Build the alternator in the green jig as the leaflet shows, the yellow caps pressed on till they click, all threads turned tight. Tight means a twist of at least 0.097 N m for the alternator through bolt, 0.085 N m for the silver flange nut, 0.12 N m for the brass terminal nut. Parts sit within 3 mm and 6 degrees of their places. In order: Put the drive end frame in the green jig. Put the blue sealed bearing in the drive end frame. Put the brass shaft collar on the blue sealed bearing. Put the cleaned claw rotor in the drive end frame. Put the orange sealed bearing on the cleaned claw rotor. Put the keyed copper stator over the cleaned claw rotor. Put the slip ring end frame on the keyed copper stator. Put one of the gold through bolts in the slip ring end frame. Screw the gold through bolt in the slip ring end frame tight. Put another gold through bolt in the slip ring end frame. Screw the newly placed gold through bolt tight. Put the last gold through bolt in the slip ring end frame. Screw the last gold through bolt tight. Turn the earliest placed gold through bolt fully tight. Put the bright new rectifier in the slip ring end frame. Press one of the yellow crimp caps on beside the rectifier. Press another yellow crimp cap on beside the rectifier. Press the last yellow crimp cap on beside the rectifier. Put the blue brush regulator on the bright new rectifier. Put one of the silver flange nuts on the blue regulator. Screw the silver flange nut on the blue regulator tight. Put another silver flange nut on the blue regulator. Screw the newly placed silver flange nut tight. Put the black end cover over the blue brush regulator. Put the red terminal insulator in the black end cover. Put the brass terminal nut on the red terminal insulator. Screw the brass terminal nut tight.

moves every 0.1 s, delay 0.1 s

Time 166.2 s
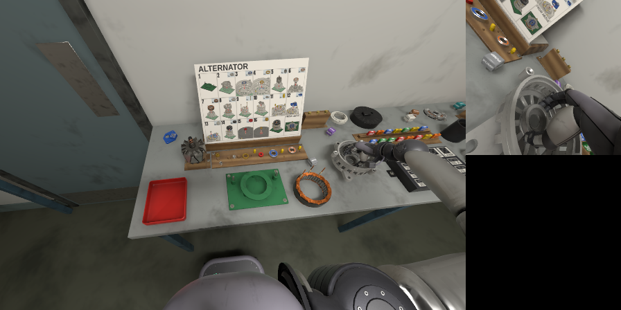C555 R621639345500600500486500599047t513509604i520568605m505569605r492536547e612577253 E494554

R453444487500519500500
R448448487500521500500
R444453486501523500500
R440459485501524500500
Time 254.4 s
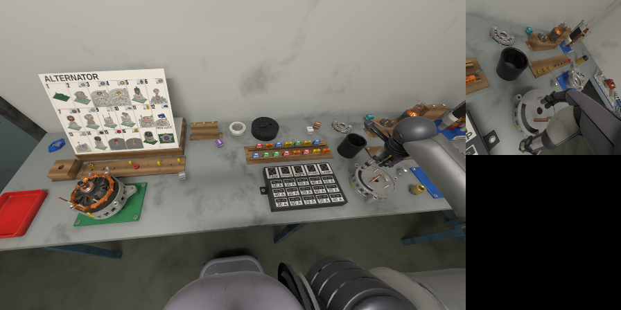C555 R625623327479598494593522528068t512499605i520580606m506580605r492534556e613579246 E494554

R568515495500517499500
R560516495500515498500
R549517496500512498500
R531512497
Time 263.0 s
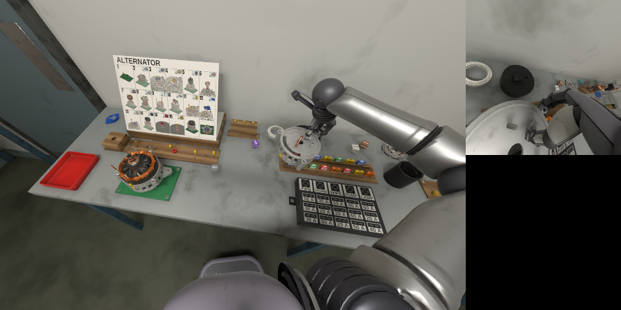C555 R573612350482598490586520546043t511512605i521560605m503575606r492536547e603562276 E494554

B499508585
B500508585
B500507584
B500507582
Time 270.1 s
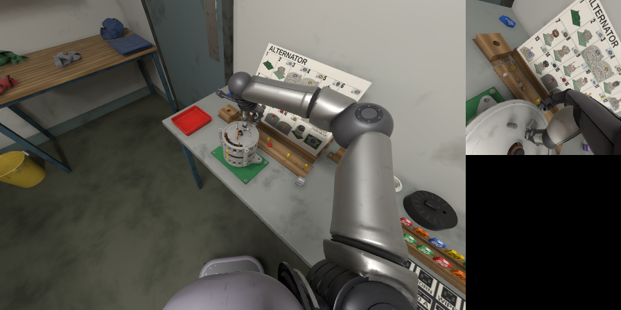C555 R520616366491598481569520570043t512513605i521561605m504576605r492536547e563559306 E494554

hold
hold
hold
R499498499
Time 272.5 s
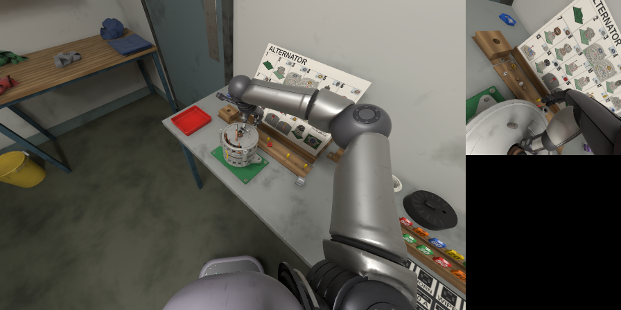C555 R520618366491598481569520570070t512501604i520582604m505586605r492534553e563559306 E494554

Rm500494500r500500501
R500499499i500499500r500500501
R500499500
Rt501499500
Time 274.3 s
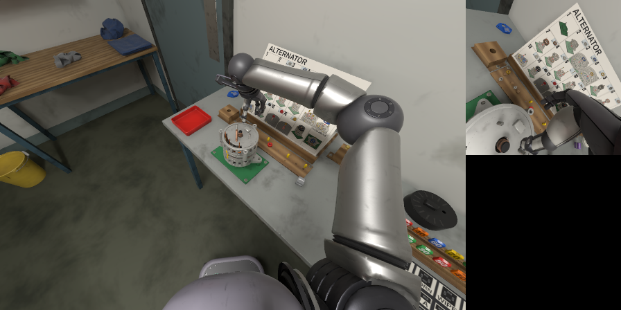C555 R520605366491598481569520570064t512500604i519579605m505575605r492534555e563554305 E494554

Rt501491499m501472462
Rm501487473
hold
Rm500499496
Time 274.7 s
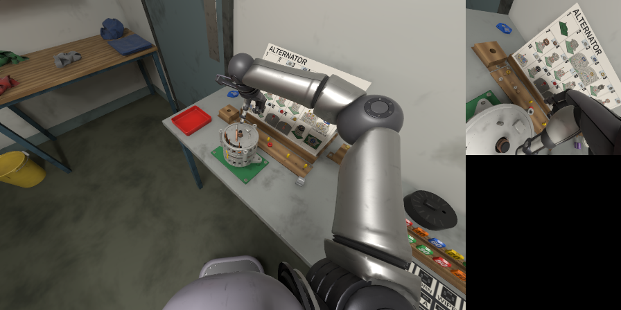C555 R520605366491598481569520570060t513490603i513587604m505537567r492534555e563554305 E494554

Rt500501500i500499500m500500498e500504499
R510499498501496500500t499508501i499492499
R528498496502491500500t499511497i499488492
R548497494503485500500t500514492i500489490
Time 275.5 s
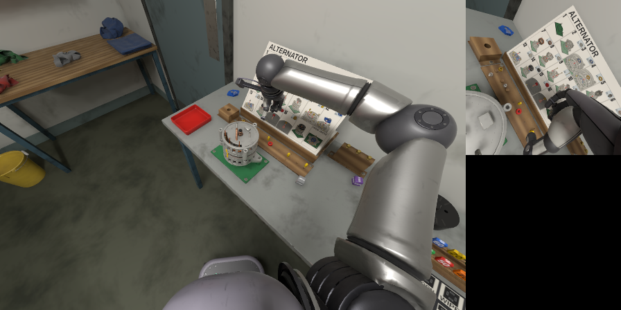C555 R538603364494598483554517583031t513508593i513568592m505537562r492534555e580554297 E494554

R569499491504478500500t501511499i501495500
R568499490505478500500t500503500i501495500
R569499490505478500500
R569499490505479500500i500497500
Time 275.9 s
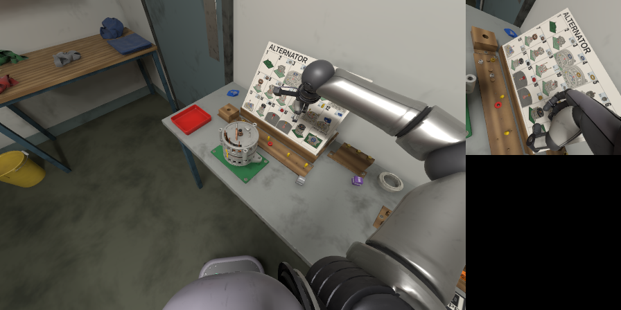C555 R561603362498599487532513594016t514520590i514560592m505537562r492534555e597558283 E494554

R569498491504478500500t500501500
R569498491504478500500t501503500
R569498492504478500500t500501500i500499500
R569499491504478500500t500506498i501493498m500500499r500500499
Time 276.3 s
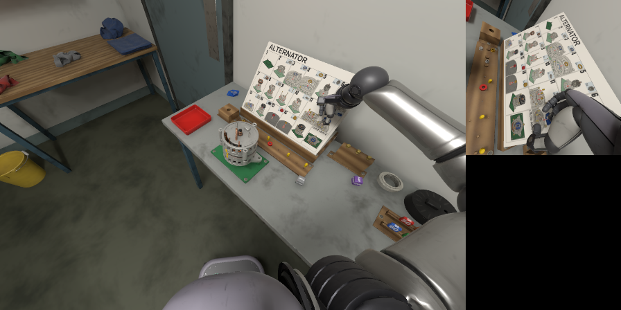C555 R583602360499600492508508599015t514519591i514557592m505537562r492534555e607565269 E494554

R569499491505478500500t500501500i500499500m500500501r500499500
R567506492505479499500t501507498i501495498m500500499r500500499
R563516492505480499500t500499501i499504501m500500501r500500501
R549533494503485499500
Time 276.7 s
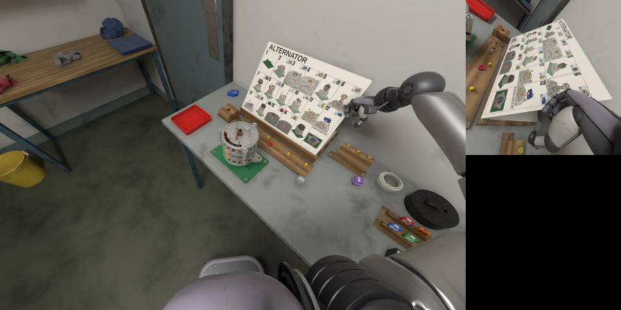C555 R606603357500600497484503599009t514523590i515554591m505536562r492533555e610569263 E494554

R531549496502490499500
R514555498
R505553499
R501539499
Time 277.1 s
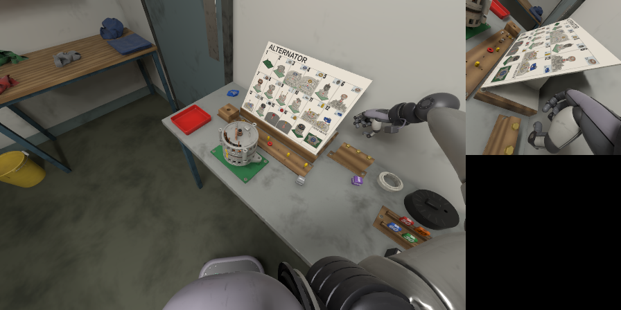C555 R619616356501600500471500596012t514522591i514557592m505536563r492534556e610571263 E494554

R499523499
hold
hold
hold
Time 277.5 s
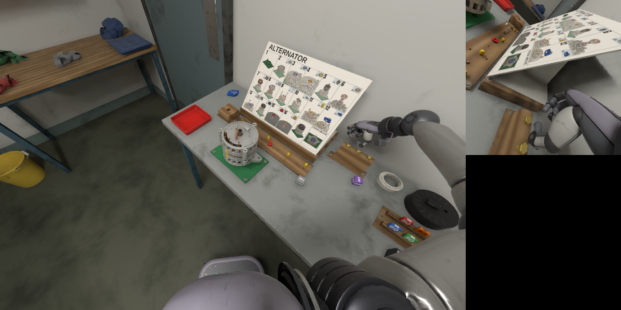C555 R619626356501600500471500596012t514522591i514557592m505536563r492534556e610573263 E494554

R499501499
R498509500500502501500
R497518500500505501500
R497522500
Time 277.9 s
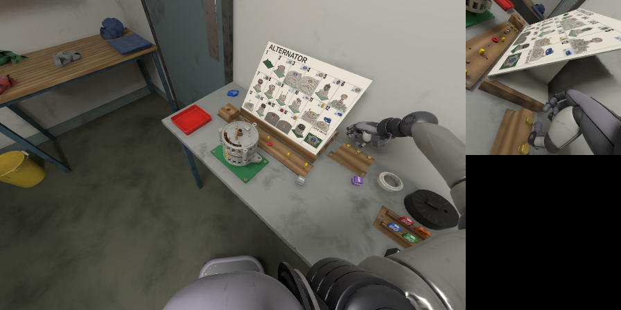C555 R619628356501600500471500596012t514522591i514557592m505536563r492534556e610573263 E494554

R498520499
R499512499
R499506499
hold
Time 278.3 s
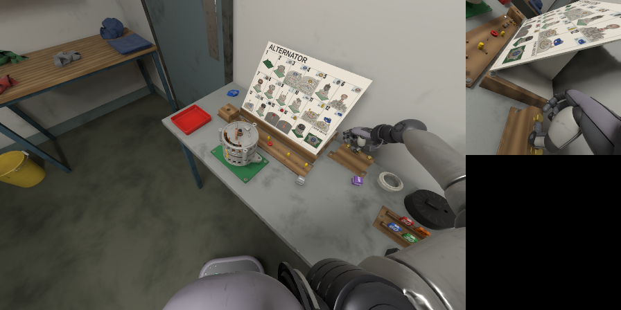C555 R619634356500600500475500597012t514522591i514557592m505536563r492534556e609574264 E494554

Rt501504500i501496500
Rt501505500i501495500
Rt500505500
Ri500495500
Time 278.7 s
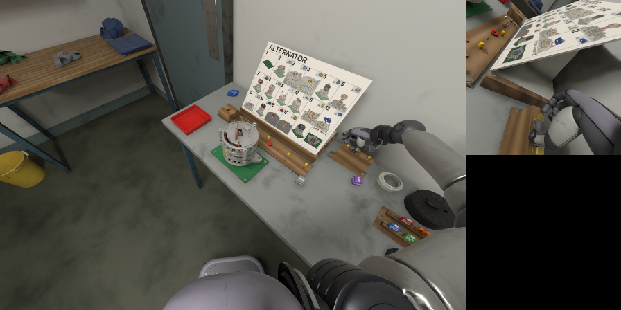C555 R619634356500600500475500597007t515525591i515553592m505536563r492534556e609574264 E494554

Ri500495500
Ri500495500
Rt500498499i500499499
Rt501502498i501497498m500500498r500500498
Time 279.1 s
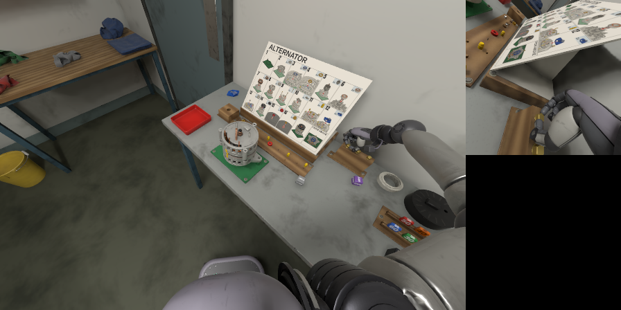C555 R619634356500600500475500597004t514526591i515549592m505536563r492534556e609574264 E494554

Rt501505497i501495497m500500497
Rt501506497i501495497r500500497
Rt501507497i501493497m500500497
Rm500500497r500500498
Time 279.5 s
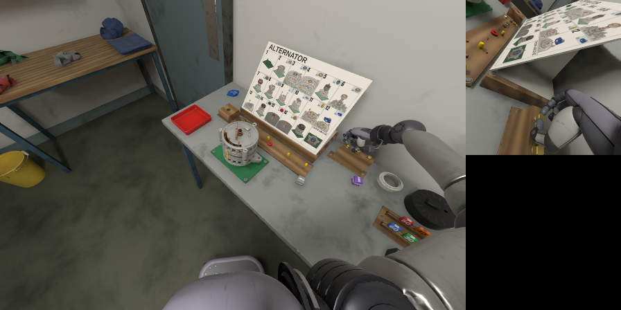C555 R619634356500600500475500597003t515527590i515549591m505537560r492534553e609574264 E494554

Rr500500498
Rm500500497r500500498
Rr500500498
hold
Rt500507497m500500498r500500498
R499493500
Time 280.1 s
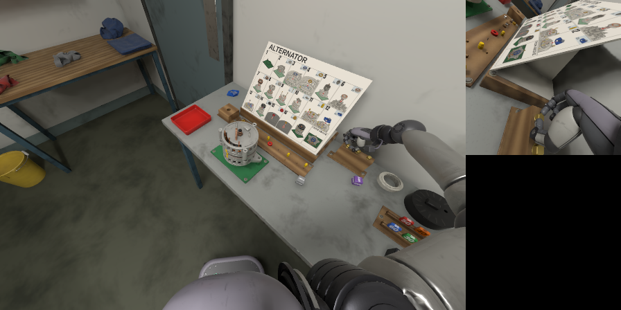C555 R619634356500600500475500597003t515527590i515549592m505537556r492534550e609574264 E494554

R499483500
R499466500m500501498r500501498
R499450499
R499437499
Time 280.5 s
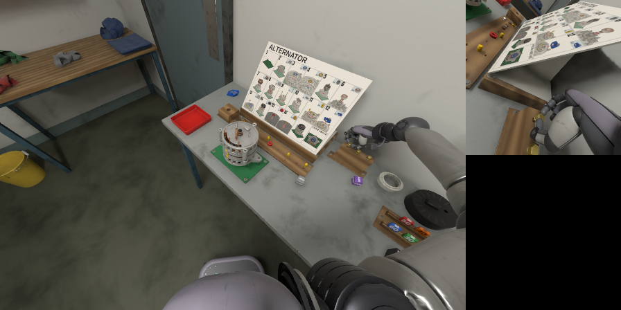C555 R619630356500600500475500597003t515527590i515549592m505537554r492534549e610573263 E494554

R499430499
R495427499500499500500r500501499e499490503
R488429501500495500500e496488508
R473441503500488500500e495489513
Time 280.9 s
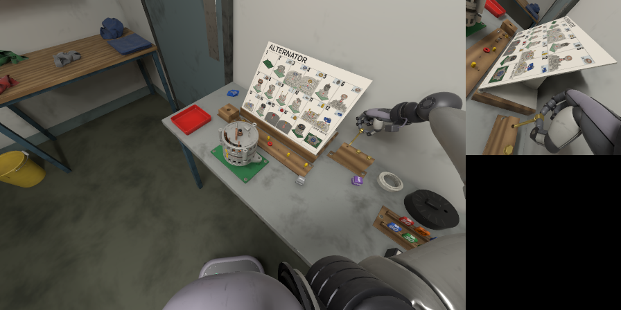C555 R619609356500600500475500597003t515527590i515549592m505538553r492535547e610570262 E494554

R453461507500480500500
R437480509500473500500
R428493511500469500500
R426498511500467500500
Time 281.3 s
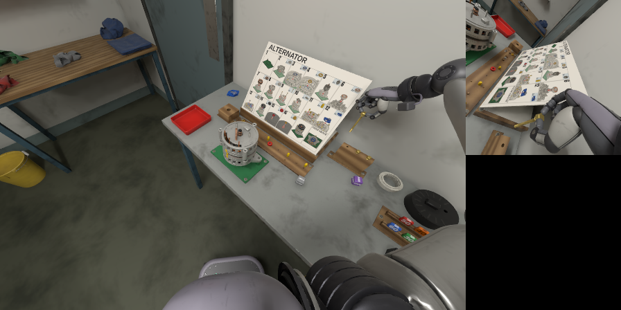C555 R607594358500600501458500591003t515527590i515549592m505538553r492536547e608567266 E494554

R425500511499466500500
R425500511499466500500
R424499511500466500500
R425499511500467500500
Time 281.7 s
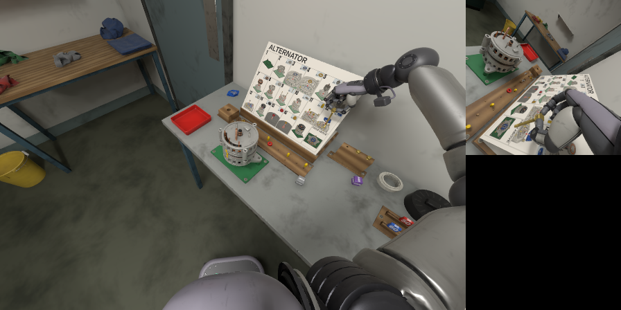C555 R583594361500600500427500569003t515527590i515549592m505538553r492536547e603564275 E494554

R425499511500467501500
R425499511500467500500e463496542
R425499511500467500500e457498543
R425499511500467500500
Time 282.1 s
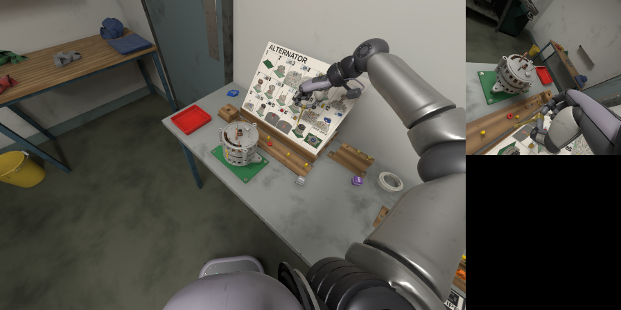C555 R559594365500600500407500537003t515527590i515549592m505538553r492536547e594561287 E494554

R425499511500467501500
R429501510500469501500
R438505508501473501500
R454507505501480500500
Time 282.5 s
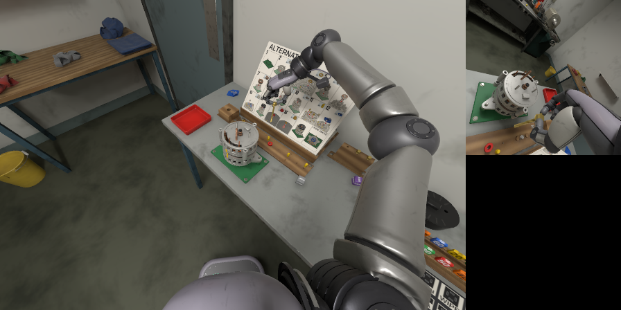C555 R536593369500600500400500501003t515527590i515549592m505538553r492536547e576560301 E494554

R474505502
R489501500500495500500
hold
hold
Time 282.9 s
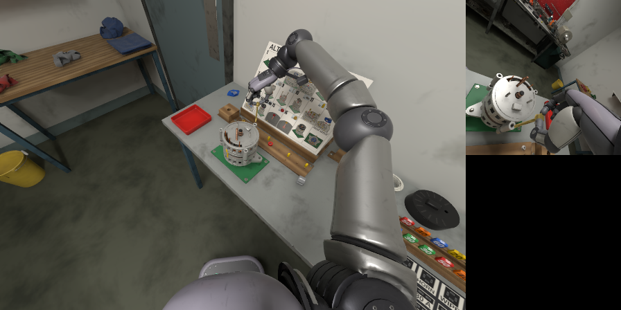C555 R525595370500600500401500484003t515527590i515549592m505538553r492536547e565561306 E494554

hold
hold
R499501498
R499503498
R498505498
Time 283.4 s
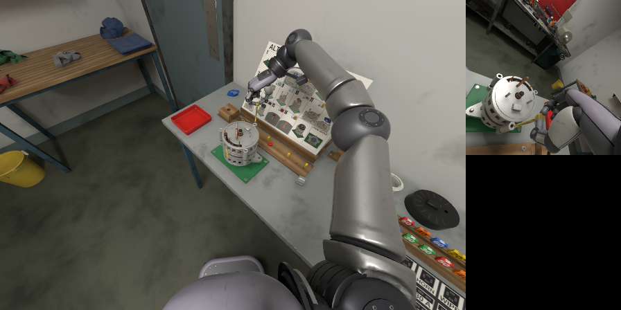C555 R524595370499600500401499483003t515527590i515549592m505538553r492536547e564561306 E494554

R498505498
R498506498
R499506498
R499507498
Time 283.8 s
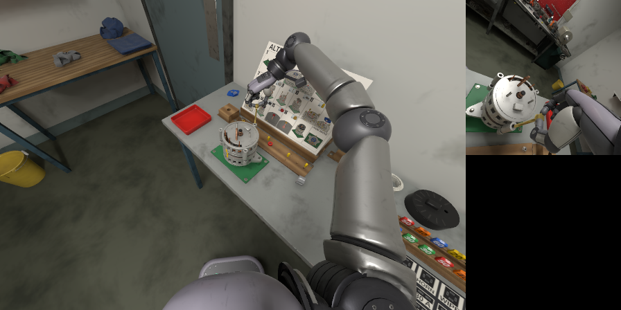C555 R524597370499600500401499483003t515527590i515549592m505538553r492536547e565562306 E494554

R499507498
R499507498
R499506499
R499506499t501506498i502493495
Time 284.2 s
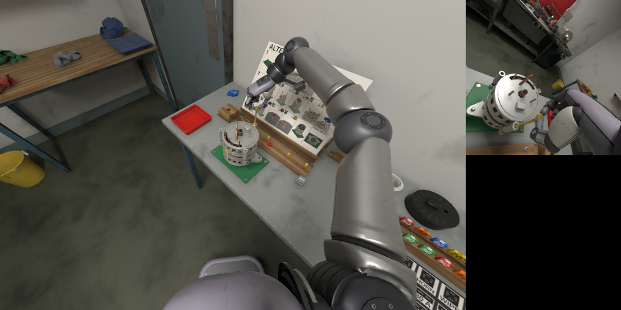C555 R524600370499600500401499484003t515527590i515549592m505538553r492536547e566563306 E494554

R499506499
R500507499
R500507499
R500507498
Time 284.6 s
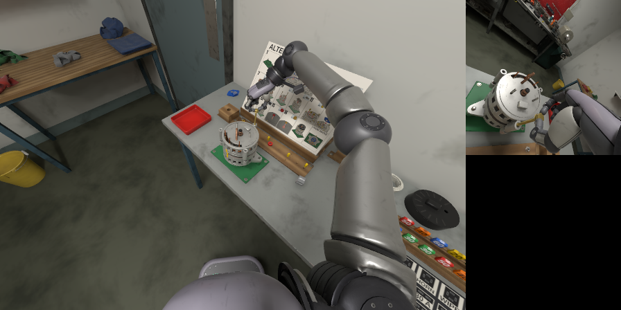C555 R524602370499600500401499484003t515527590i517548591m505538553r492536547e567564306 E494554

R500506498
R499506498
R499506499
R499507499
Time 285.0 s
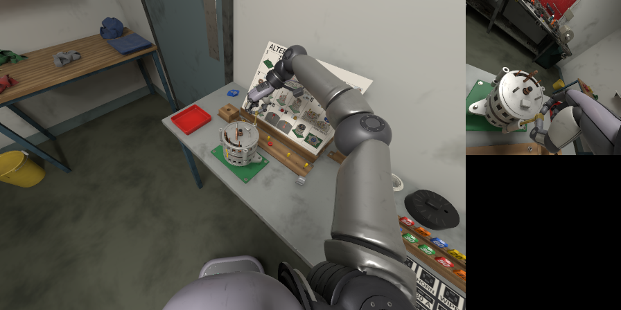C555 R524605370499600500401499483003t515527590i517548591m505538553r492536547e567565306 E494554

R499507499
R499507499
R499507499
R499507499
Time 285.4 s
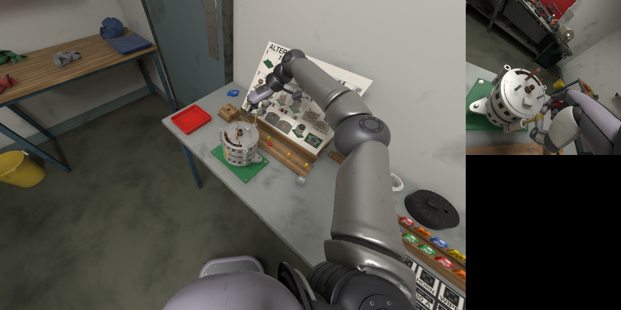C555 R524607370499600500401499484003t515527590i517548591m505538553r492536547e567566306 E494554

R499507499
R500506499
R500506499e501507501
R499506499
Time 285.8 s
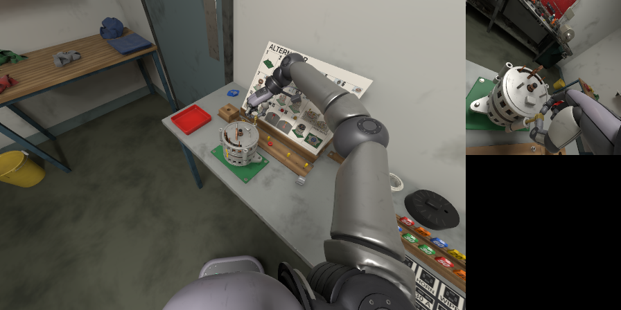C555 R524610370499600500401499484003t515527590i517548591m505538553r492536547e568567306 E494554

R499507499
R499507498
R499506499
R499506498
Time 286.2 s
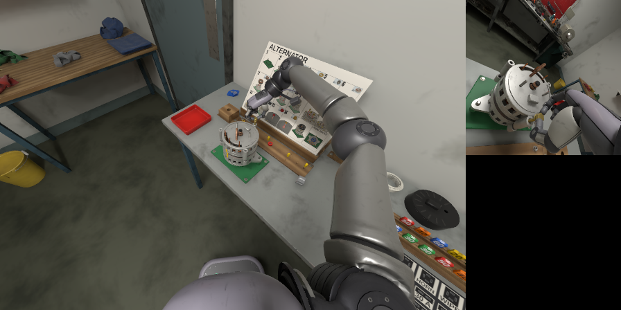C555 R525613370499600500401499484003t515527590i517548591m505538553r492536547e568569306 E494554

R499507499
R499507499
R499507499
R499507499
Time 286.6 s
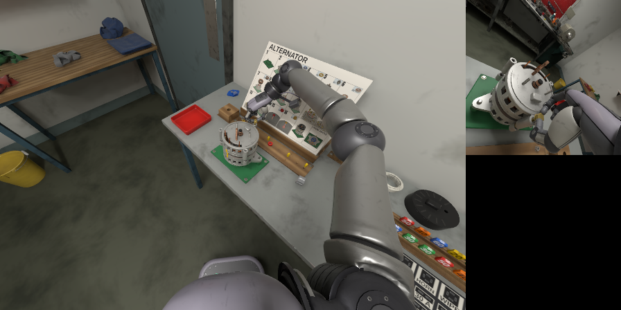C555 R525615370499600500401499484003t515527590i517548591m505538553r492536547e568570306 E494554

R499507499
R499507499
R499499499
hold
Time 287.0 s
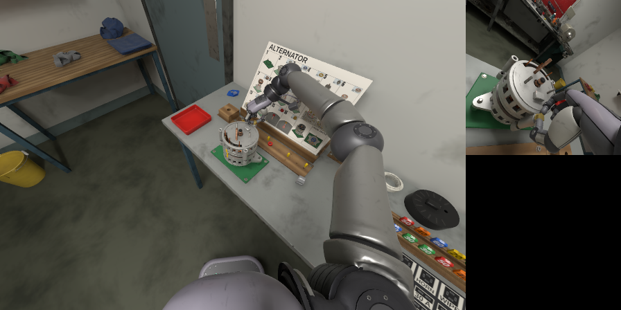C555 R524617370499600500401499484004t515527590i517548590m505538553r492536547e568571306 E494554

Rt502507498i500494498
hold
hold
hold
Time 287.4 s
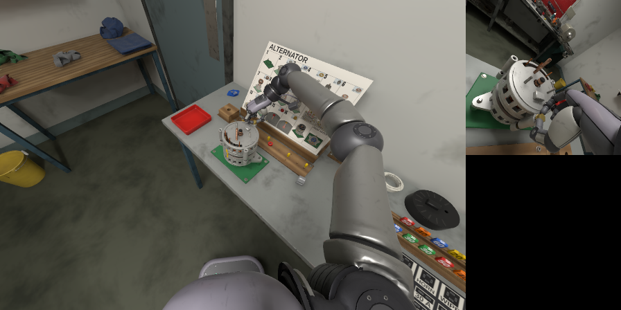C555 R524617370499600500401499483003t515527591i516549591m505538553r492536547e568570306 E494554

R500499498500519499500
R499499498501539499500
R499499498501555500500
R499499498501561501500e542481473
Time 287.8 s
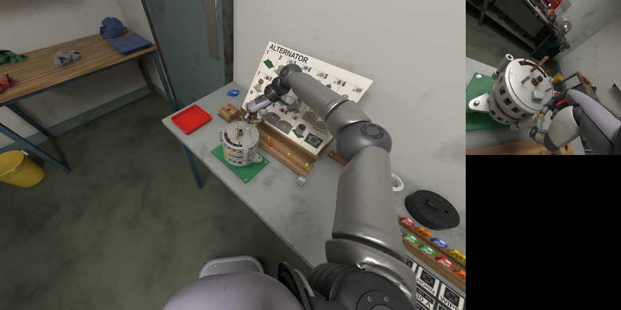C555 R525617370501600500400501499003t516527591i516549591m505538553r492536547e573569304 E494554

R499499498501562501500
R498499497501561502500
R497499497501558502500e496449487
R497499497501555502500e478440492
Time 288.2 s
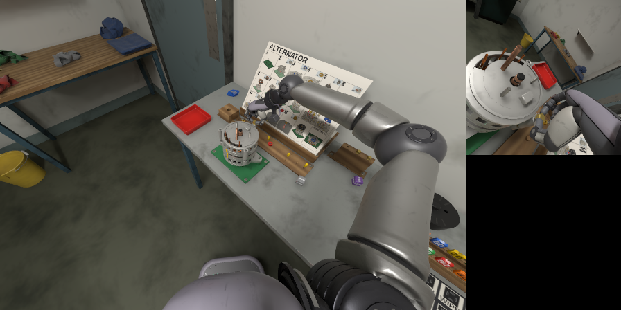C555 R524617370502600500422501562003t516527591i516549591m505538553r492536547e584561296 E494554

R498499497501544501500
R498499498501529500500
R499499498501514500500
R501499499t500505498i501492496
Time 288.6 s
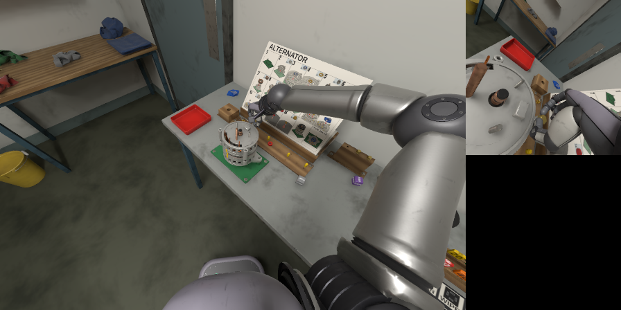C555 R524617370500600500463500593001t516529590i516548592m505538553r492536547e578545294 E494554

Ri501492496
hold
R500499498500500500500t499503499
hold
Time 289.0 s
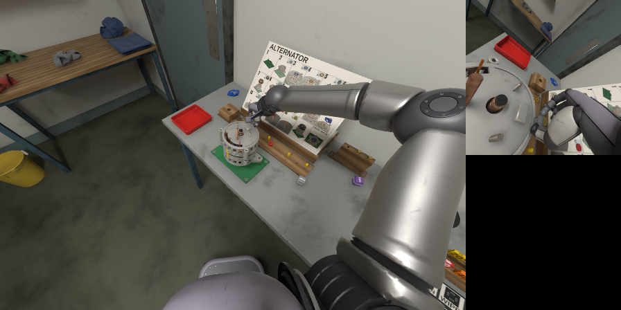C555 R524617370500600501467499594000t517531590i515547591m505538553r492536547e577544294 E494554

hold
hold
R500499498
hold
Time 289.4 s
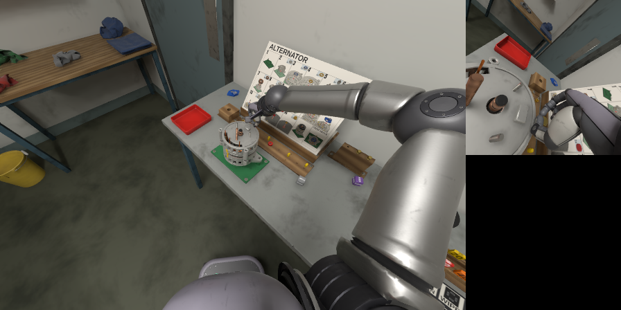C555 R523617370499600501467499594000t517531590i516547591m505538553r492536547e577544294 E494554

Rt499503499
Rt499505498i502493497
R501498499
Rt499504498
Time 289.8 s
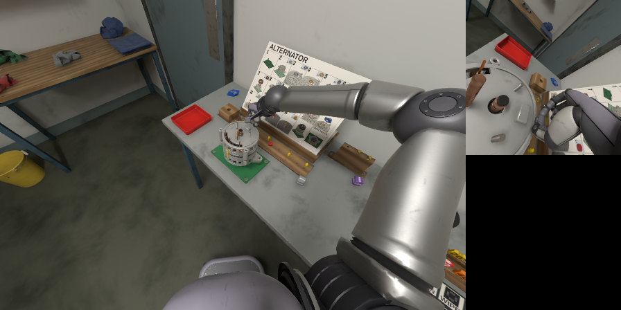C555 R523617370499600501467499594000t516533589i517542590m505538553r492536547e577544294 E494554

Rt499501499i499499499m500500502r500500502
Rt499495501i498506501m500500505r500498505
Rt498491502i497512502m500498507r500498508
Rt499491502i498513502m500499507
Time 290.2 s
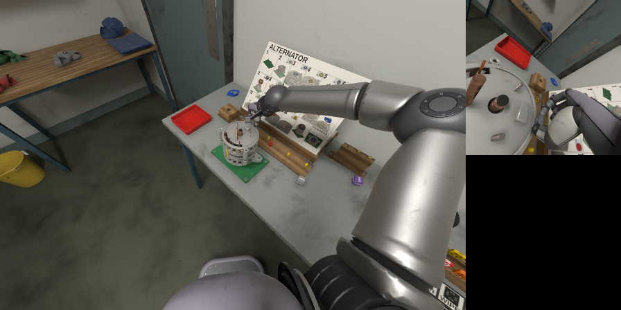C555 R523617370500600501467499594000t516531589i517545590m505537556r492535550e576544295 E494554

Rt499492501i498508501m500500505r500500504
Rt499497500r500500502
hold
R499499499500497500500t500501500
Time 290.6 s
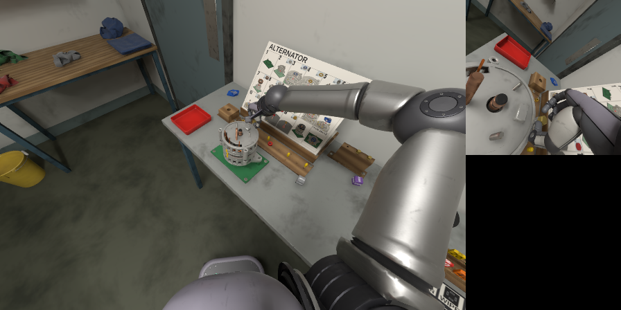C555 R523617370500600501467499594010t514523591i514555592m505537562r492534555e576544294 E494554

R502499499500485499500
R506498499500470499500e524530499
R508498499499457499500e527543501
R507498499499449499500e520548505
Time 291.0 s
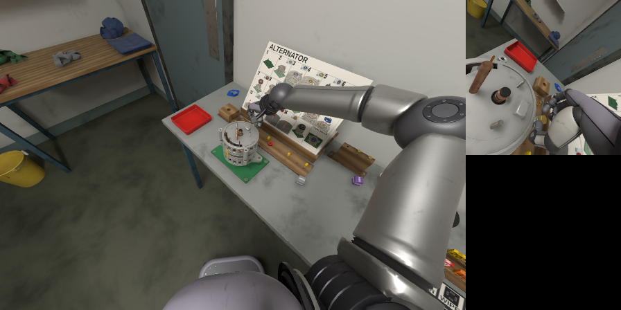C555 R524616370500600500450500587009t514524591i514555592m505537562r492534555e579547294 E494554

R504499500500444500500
R500499499500439500500
R498499499501442501500t500504499
R497498498501459501500
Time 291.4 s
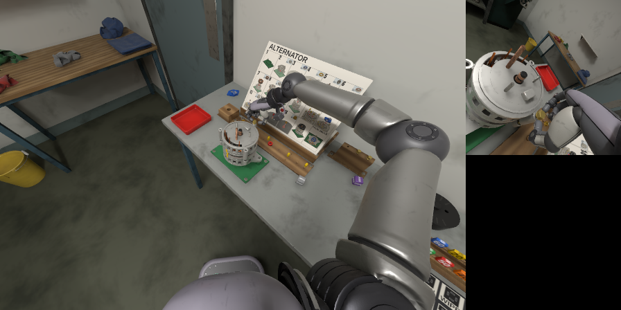C555 R526616370502600499409502542010t515524591i514556592m505537562r492534555e583561297 E494554

R498499498501478501500t500504500
R499499498
hold
Rt500501500
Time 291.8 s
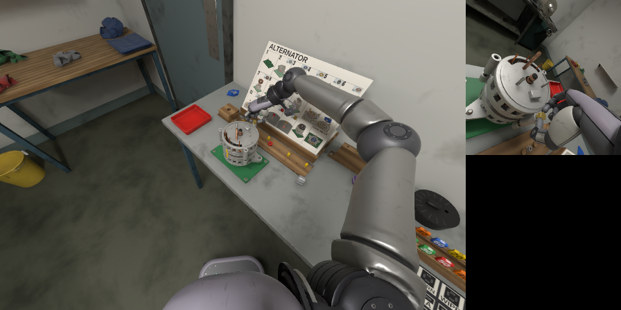C555 R526616370500600500401500516005t515528591i514556592m505537562r492534555e578565301 E494554

R499499499500500500500t500498499i501497499
Rt500503497i501492497m500500498r500500498
Rt501508495i502488494m500500497
Rt501510495i502487494r500500497
Rt501509496i502488494m500500497
Rr500500498
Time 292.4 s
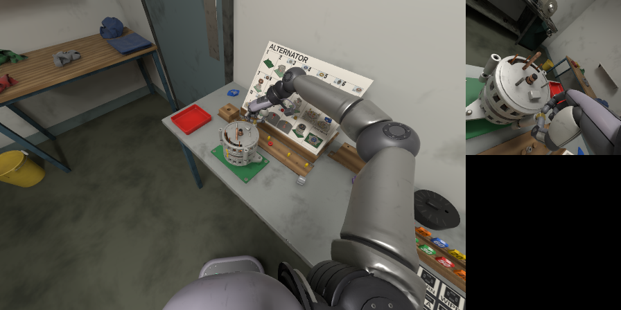C555 R525616370500600500401500516002t515530589i515552591m505537559r492534553e578565301 E494554

R501499499500507500500m500500497r500500498
R501500499500527499500r500500498
R501500499501547499500m500500497r500500498e524481481
R501500499501558500500
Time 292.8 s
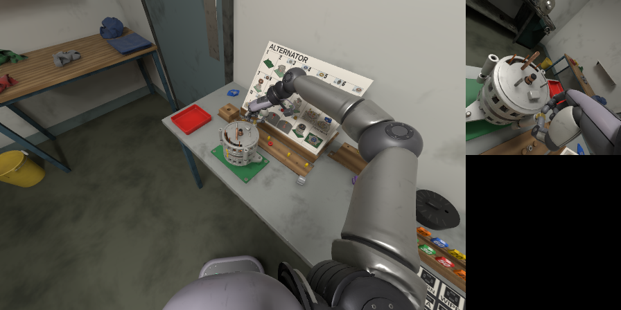C555 R526616370501600500403501523001t515531589i515552592m505537556r492534551e579564300 E494554

R501500499502560501500m500500498r500500498e506456482
R500500499501558502500e480435487
R500501499501556501500e448419491
R502500499501548501500t501507497i502491496m500501499r500501499
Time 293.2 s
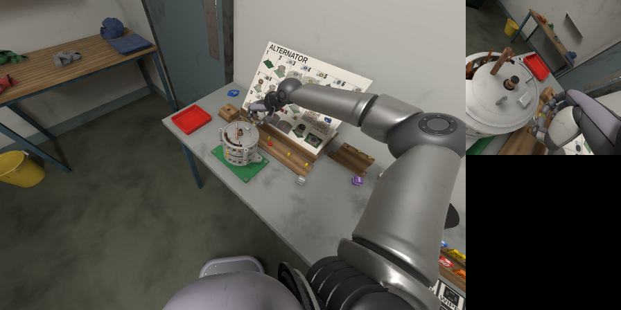C555 R525616370502600500436501577002t515530589i515552592m505537554r492534549e582552295 E494554

R502500499501519500500t501502499i501498499m500501500r500500501
R502500499500488500500t501499500i500501500m500500501r500500501
R502500500500462500500t500498500i499503500m500499501
R503499500500450500500t500497500i499503500
